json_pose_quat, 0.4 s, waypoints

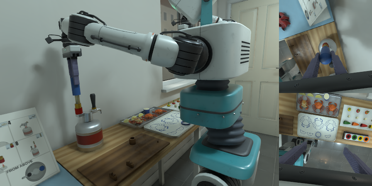R 330 -370 482, 0 0 -100, 0 -100 0, 128. L 586 297 358, 0 0 -100, 98 -17 0, 37. Base. Camera -166 671 441, 65 -73 -20, -75 -66 -6
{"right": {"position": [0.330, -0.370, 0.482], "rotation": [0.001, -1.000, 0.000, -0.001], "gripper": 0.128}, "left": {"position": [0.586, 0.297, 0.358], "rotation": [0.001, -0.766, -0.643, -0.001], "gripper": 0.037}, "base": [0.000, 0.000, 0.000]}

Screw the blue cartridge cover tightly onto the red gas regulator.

{"right": {"position": [0.329, -0.370, 0.482]}, "left": {"position": [0.587, 0.297, 0.324], "rotation": [0.000, -0.766, -0.643, -0.001], "gripper": 0.001}}
